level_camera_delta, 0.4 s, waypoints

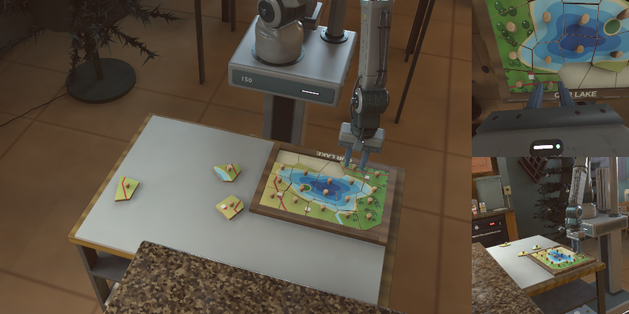R 321 1029 961, -1 100 0, -97 -1 25, 30. Base. Camera 1864, 0 72 69, 100 0 0

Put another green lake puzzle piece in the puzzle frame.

R435476501500499500500 B500500500
